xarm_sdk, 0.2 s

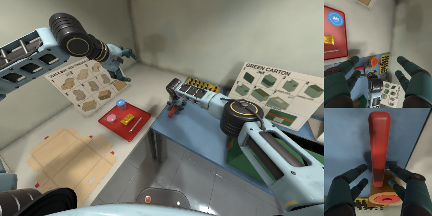R 636 -43 34, 31 -14 -94, 42 91 0, 46, tips 19 -31 131, 19 31 131, -19 31 131, -19 -31 131. L 555 200 342, 67 -23 -71, 66 -24 71, 81, tips 19 48 131, 19 -48 131, -19 -49 131, -19 49 131. Base. Head 6 49. Camera 132 9 581, 65 6 -75, 10 -100 0
right.set_servo_cartesian([635.7, -42.6, 33.5, -179.9, 20.0, 155.4])
right.set_gripper_position(351)
right.move_thumb(18.5, -31.1, 131.2)
right.move_index(18.6, 31.2, 130.9)
right.move_middle(-18.6, 31.1, 131.1)
right.move_ring(-18.6, -31.2, 131.1)
left.set_servo_cartesian([555.4, 199.8, 342.3, 134.9, -0.4, 70.3])
left.set_gripper_position(613)
left.move_thumb(18.6, 48.4, 130.8)
left.move_index(18.6, -48.3, 130.6)
left.move_middle(-18.6, -48.6, 131.1)
left.move_ring(-18.6, 49.1, 131.4)
base.move(0.0, 0.0, 0.0)
head.move(5.6, 48.7)

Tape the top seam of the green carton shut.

right.set_servo_cartesian([635.8, -42.6, 33.6, -180.0, 20.0, 155.4])
right.set_gripper_position(200)
right.move_thumb(18.5, -22.1, 130.7)
right.move_index(18.6, 21.2, 130.4)
right.move_middle(-18.6, 21.2, 130.6)
right.move_ring(-18.6, -20.7, 130.6)
left.set_servo_cartesian([555.4, 199.8, 342.2, 134.9, -0.4, 70.3])
left.move_index(18.6, -48.4, 130.5)
left.move_middle(-18.6, -48.8, 131.5)
left.move_ring(-18.6, 49.0, 131.5)
base.move(-0.1, 0.3, 0.0)
head.move(5.8, 48.8)
